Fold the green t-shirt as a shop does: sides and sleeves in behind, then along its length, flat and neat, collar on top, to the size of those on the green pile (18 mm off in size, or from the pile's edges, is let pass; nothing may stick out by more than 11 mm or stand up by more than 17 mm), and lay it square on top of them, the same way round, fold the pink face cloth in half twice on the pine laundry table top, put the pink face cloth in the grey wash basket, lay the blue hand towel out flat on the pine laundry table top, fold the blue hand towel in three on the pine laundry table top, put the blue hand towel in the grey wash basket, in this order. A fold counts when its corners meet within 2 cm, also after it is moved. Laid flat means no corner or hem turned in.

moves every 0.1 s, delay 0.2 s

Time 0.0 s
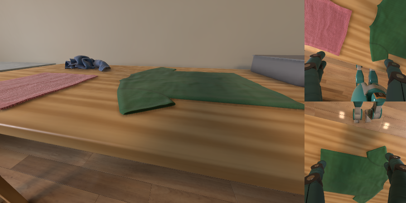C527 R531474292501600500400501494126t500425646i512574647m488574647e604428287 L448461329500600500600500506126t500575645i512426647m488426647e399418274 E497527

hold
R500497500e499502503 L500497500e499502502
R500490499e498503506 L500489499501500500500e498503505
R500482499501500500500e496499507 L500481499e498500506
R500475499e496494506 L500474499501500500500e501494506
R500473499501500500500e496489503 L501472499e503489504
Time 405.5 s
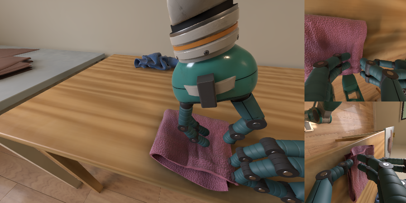C539 R535548263421558520448419526008t500487646i512512647m488512646e632472217 L530542277539591490585460466020t500519646i512482646m488482647e447450306 E514539

R497501501 L505505497
R497500501 L503506498
R498500501 L502506499
R498500501 L501506499e504502500
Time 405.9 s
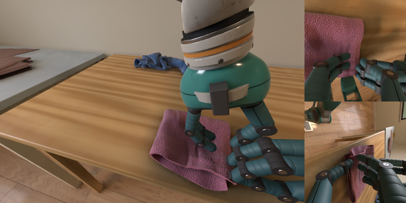C539 R534549263421558520448419526008t500487646i512512647m488512646e632472218 L532544276539591490585460466020t500519646i512482646m488482647e450453306 E514539

hold
hold
hold
L499502500
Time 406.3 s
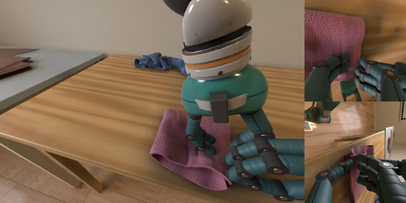C539 R533549263421557520448419526008t500487646i512512647m488511646e632472219 L533546276539591490585459466020t500519646i512482646m488482647e451453306 E514539

Rm500501501 L498504499
L496505499
L494505499
L491504498
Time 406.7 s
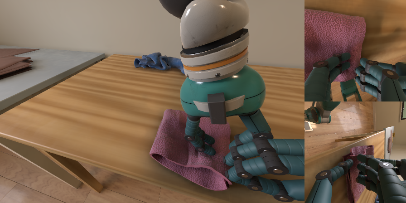C539 R533549263421558520448419526008t500487646i512512647m488511647e632472219 L532547276540591490585459466021t500520646i512482646m488482647e450454306 E514539

Rm500502500 L488502497
L487501496
L487501496t500499499
L487501495
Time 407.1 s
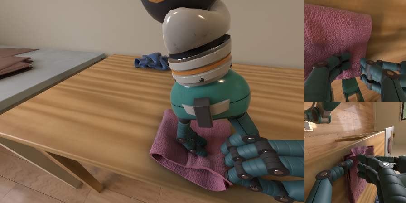C539 R533549263421558520447419525008t500487646i512512647m488512647e632472219 L528547275540591490585459466021t500520646i512482646m488482647e447454307 E514539

L487501495
Rm500503501 L488501497
Rm500501500 L488500498t500501501e491497500
Rm500499500 L488500500
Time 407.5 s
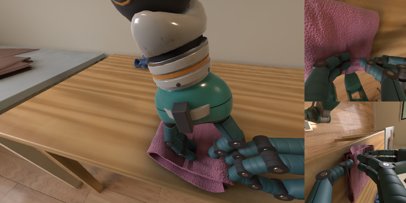C539 R533549264421558520448419526008t500487646i512512647m488513647e632472219 L522548273539591490585460466020t500518645i512482646m488482647e442455307 E514539

L488500501
L488501502
L489500503
L489500503
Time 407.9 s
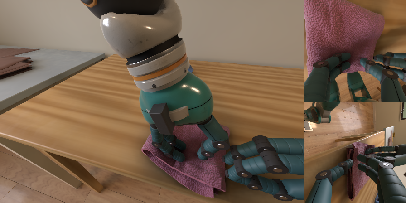C539 R533549264421558520448419526008t500487646i512512647m488512647e632472219 L517548274539591490585460466020t500519646i512482646m488482647e437454307 E514539

L489500503
L488501504
L489501504
L490501503e492496499
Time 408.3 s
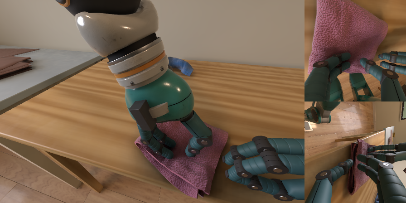C539 R533549264421558520448419526008t500487646i512512647m488512647e632472219 L511548276539591490585460466020t500519646i512482646m488482647e432454307 E514539

L492501503
L494500502
L496500502i500501500
L498500501
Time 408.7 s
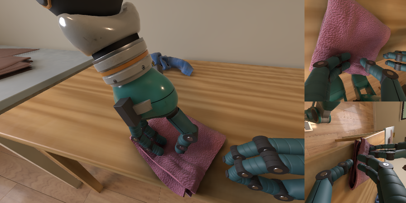C539 R533549264421558520448419526008t500487646i512512647m488512647e632472219 L508548277539591490585460466020t500519646i512482646m488482647e428452306 E514539

hold
Lm500501500
Li500499500
E500502
Lm500499500 E500514
Lm500499500 E500533
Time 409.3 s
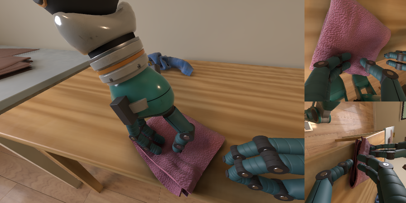C539 R533549264421558520448419526008t500487646i512512647m488512647e632472219 L508548277539591490585460466020t500519646i512482646m488483646e428452306 E514539

E500544
E500536
hold
hold
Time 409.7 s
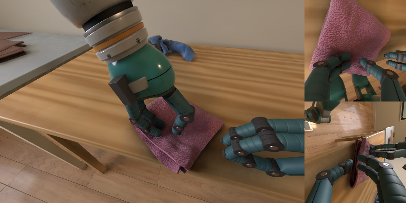C548 R533545265421558520448419526008t500487646i512512647m488512647e632468221 L508545278539591490585460466020t500519646i512482646m488482646e428449307 E514548

hold
hold
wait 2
R500499499t500498500i500502500m500502500 L500494500
R500499498501500500500t500492500i500508500m500508500 L500488501
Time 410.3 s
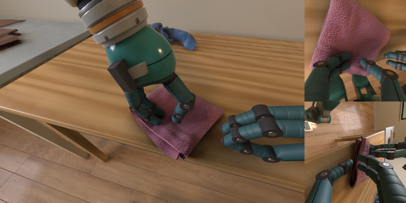C549 R533545265421558520448419526008t500487646i512512647m488512647e632468221 L508544279539591490585460466020t500519646i512482646m488482646e428448308 E514549

R499498497 L501486502500500502500
R498497496501499500500 L503488502501500504500
R499496496502498500500 L505491502502500506500
R499496496 L506495503502500508500e524485499
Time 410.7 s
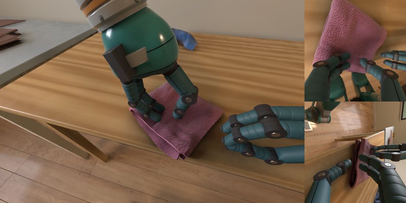C549 R533544264421557520447419525021t500480646i512518647m488518647e632467221 L508540279537592490586462466020t500519646i512482646m488482646e429443307 E514549

R498497496501499499500 L508497503502500509500e529485498
R499497496502499499500 L509498502502500509500
R498496496 L510498502503500509500
R498497496501499500500 L511499503503500509500
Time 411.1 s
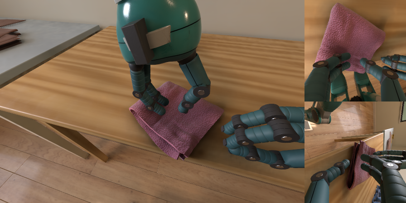C549 R532543263421558520446418522024t500479646i512520647m488520647e632465221 L511538280526596493590473465020t500519646i512482646m488482646e441437306 E514549

R499497497 L510499503502500507500
L507500502501500504500
R499499499501500500500 L504500501501500502500
hold
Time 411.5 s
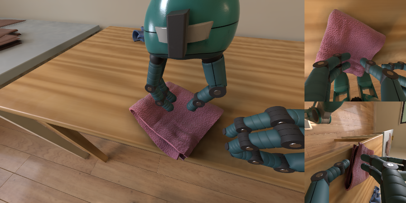C549 R532541261421557520446418520024t500479646i512520647m488520647e632464220 L515537281514599496592485464020t500519646i512482646m488482646e450436305 E514549

hold
hold
hold
hold
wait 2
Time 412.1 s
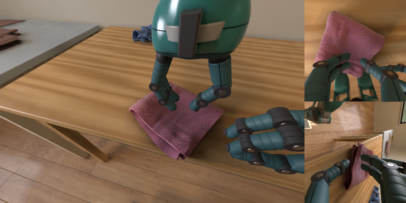C549 R532541261421557521446418519024t500479646i512520647m488520647e632464220 L515537281514599497592486464020t500519646i512482646m488482646e451435305 E514549

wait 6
R498498500
R495496500500499500500
R491494501501499500500 L499500501
R488493501
R485493501501499499500 L499500501
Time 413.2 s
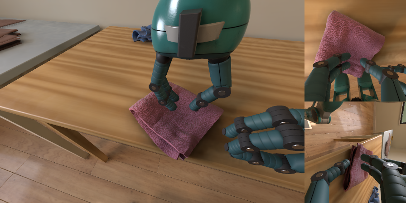C549 R530540261420557520446418518024t500479646i512520647m488520647e631461224 L515537281514599497592486464020t500519646i512482646m488482646e451435305 E514549

R484494501501499499500e484480535 L499500501
R484495501502499499500e484487529 L499501502
R484497500e483490529 L499501501
R483498500501499500500e480491530 L499500501
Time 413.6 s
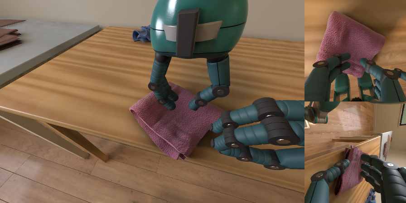C549 R524537261421557520445418516024t500479646i512520647m488520647e625454238 L515537282514599497592486464020t500519646i512482646m488482646e450436305 E514549

R482500501e479495529 L499500501
R481501501e479497528 L499500502
R482504500e480502525
R488507500e485506517 L499500501
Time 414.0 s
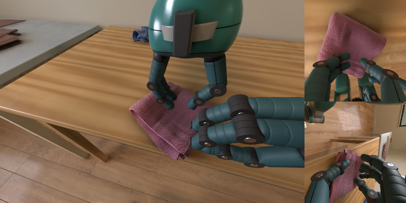C549 R516537261421557520445418515024t500479646i512520647m488520647e615451251 L514537282514599497592486464020t500519646i512482646m488482646e450436305 E514549

R493511500e492510509
R497514499e497514505 L499500501
R500514499e499514503
R501512500e500512501 L499501501
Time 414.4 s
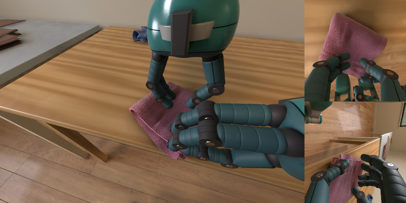C549 R511541261421557520445418515024t500479646i512520647m488520647e611455256 L514538283514599497592486464020t500519646i512482646m488482646e449436305 E514549

R500507501e500507500
R500504500e499503500
R500502500e499501500
hold
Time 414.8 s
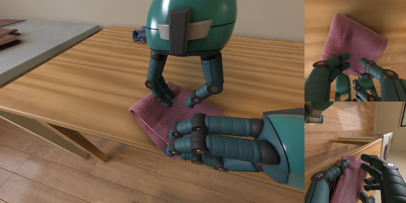C549 R511545261420557520445418515023t500479645i512520647m488520647e611458257 L514538283514599497592486464020t500519646i512482646m488482646e449436305 E514549

hold
R500496500
R500492499t500498500
R501490499
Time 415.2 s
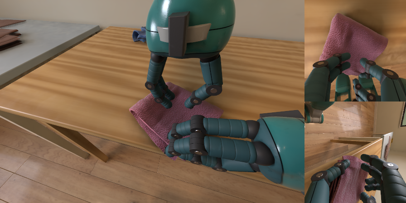C549 R511544261421557520445418515023t500480645i512520647m488520647e611458257 L514538283514599497592486464020t500519646i512482646m488482646e449436305 E514549

R504490498t500499500
R509493495
R513496493
R515499492
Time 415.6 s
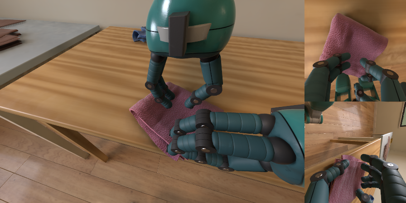C549 R512541260421557520445418515024t500478645i512520647m488520647e613454254 L514538283514599497592486464020t500519646i512482646m488482646e449436305 E514549

R514500493
R512504494
R510508496
R508513497
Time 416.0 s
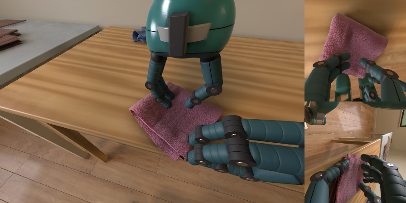C549 R519540257421557520445418515024t500478645i512520647m488520647e619455246 L514538283514599497592486464020t500519646i512482646m488482646e449436305 E514549

R507516497
R505514498e505514493
R503510499e503511496
R501505500e501505498
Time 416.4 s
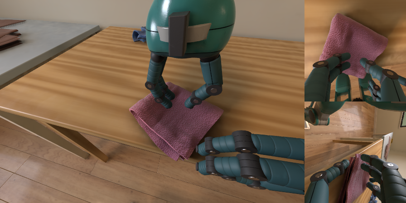C549 R522547256420557520445418515024t500478645i512520647m488520647e622461242 L514538283514599497592486464020t500519646i512482646m488482646e449436305 E514549

R500502500e500501500
hold
hold
R501500500501500501500t500496500i500505500m500505500 L501501500500500501500
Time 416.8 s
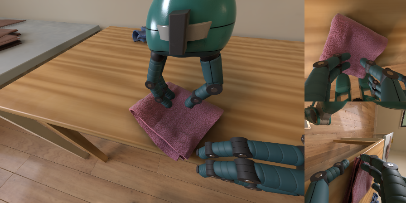C549 R522548256420557520445418515024t500478645i512520647m488520647e623462242 L514538283514599497592486464020t500519646i512482646m488482646e449436305 E514549

R501500500501500504500t500495500i500506500m500506500
R501501499501499506500t500495500e514521472 L501502500500500502500
R504503498502500506500 L502504500501500502500
R506505500502501506500 L502505499501500503500
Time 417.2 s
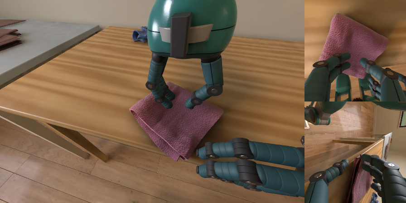C549 R522548256418554521448416514032t500475645i512524647m488524647e626467235 L514538283513599497592487464020t500519646i512482646m488482646e450436305 E514549

R505504499502500507500e501506497 L501506500501500503500
R503503498502499507500e499503503 L501508500501500503500
R503503498502499507500 L501509500501500503500
R502501499502500506500 L501509500
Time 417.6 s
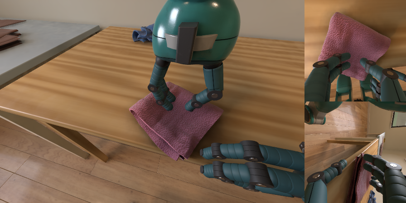C549 R524550255414545522456411511035t500473645i512526647m488526647e628471232 L514541283508600498593492464020t500519646i512482646m488482646e454438305 E514549

R502502499501500504500 L500511500500500502500
R501501499500500502500 L499510498
R500500500 L499509496
L498505494
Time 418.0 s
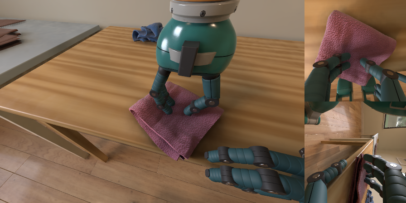C549 R525550255410538523463407509036t500473645i512526647m488526647e627471233 L515545283505600498593495464020t500519646i512482646m488482646e457440305 E514549

L497502491
L497501489
L497500489e504497498
L497500489e504496498
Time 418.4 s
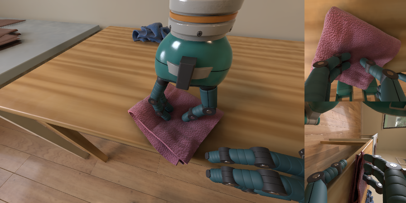C549 R525550255410538523463407509036t500473645i512526647m488526647e627471233 L514547280505600499593495464020t500519646i512482646m488482646e458441305 E514549

L498501491i500500501
L498501492
L498500495
hold
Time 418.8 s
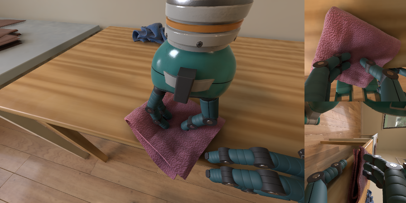C549 R525550255410538523463407509036t500473645i512526647m488526647e627471233 L513547276505600499593495464020t500519646i512482647m488482646e460440304 E514549

L500501499t500500499
Lm500500501
hold
Rt500497500i500503500m500503500
R498501500
R496503501m500503500 Lt500500501m500499500
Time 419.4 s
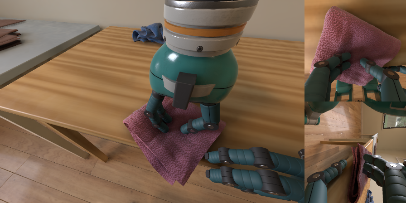C549 R525550255410538523463407509038t500472645i512527647m488527647e627471233 L512547275505600499593495464020t500519645i512482647m488482647e460440304 E514549

R492504502
R489503503 Li500500499
R489502503
R489501503
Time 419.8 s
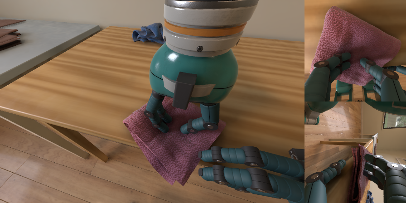C549 R522552256410538523463407509041t500470645i512529647m488529647e626475234 L512547275505600498593495464020t500519646i512482647m488482647e460440304 E514549

R487500503
R487500503
R488501503
R488500503
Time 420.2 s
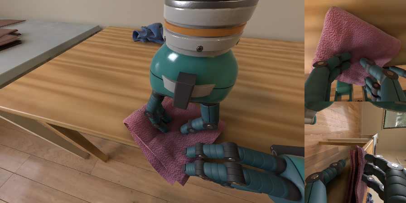C549 R516552257410538523463407509041t500470645i512529647m488529647e625480234 L512547275505600498593495464020t500519646i512482646m488482647e460440304 E514549

R490500503 Li500500501
R492500502 Lm500499500
hold
hold
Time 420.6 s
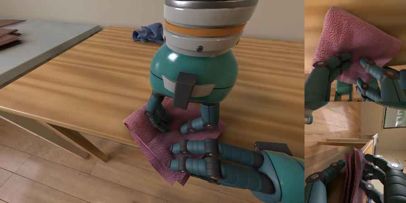C549 R512552258410538523463407509041t500470645i512529647m488529647e624485233 L512547275505600498593495464020t500519646i512482647m488482647e460440304 E514549

hold
R500498500t500505500i500494500m500494500
R500496500
R500496500t500505500
R500496500t500505500i500494500m500494500
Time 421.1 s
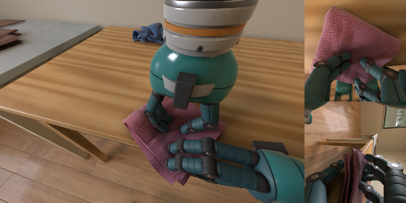C549 R512551258410538523463407509035t500473645i512525647m488525647e624485233 L512547275505600499593495464020t500519646i512482647m488482647e460440304 E514549

R500496500t500505500i500494500m500494500
R501497500t500505500i500494500m500494500
Rt500505500i500494500m500494500 Lt500501500
R501501500t500505500i500494500m500494500 Li500499500
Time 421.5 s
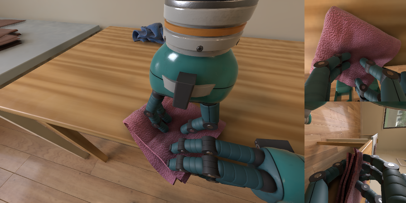C549 R512550258410538523463407509025t500478645i512520647m488520647e625484232 L512547275505600499593495464020t500519646i512482647m488482647e460440304 E514549

R501503500t500505500i500494500m500494500
R501503500t500505500i500494500m500494500
R501503499t500505500i500494499m500494499
R501503499t500505500i500493499m500493499
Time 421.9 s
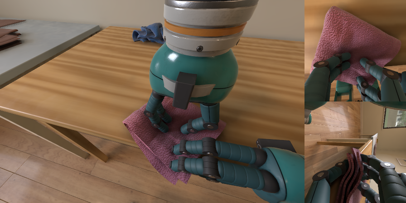C549 R512550258410538523463407509014t500483646i512514647m488514647e624484232 L512547275505600499593495464020t500519645i512482647m488482647e460440304 E514549

R501502500t500506499i500493499m500493499
R501501501t500501499i500493499m500493499 Lm500499500
Ri500492499m500492499 Lm500499500
Ri500491499m500497499 Lm500499500
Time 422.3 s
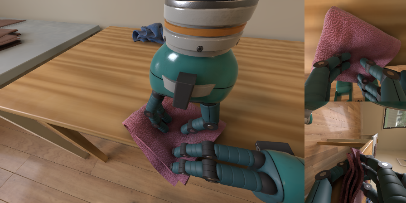C549 R513551258410538523463407509010t500484647i512511648m488511648e624484233 L512547275505600499593495464020t500519645i512482647m488482646e460440304 E514549

Ri500492499 Lm500499500
Ri500496498m500495498 Lm500500501
Rt500509497i500493496m500490497
Rt500514495i500490495m500487495
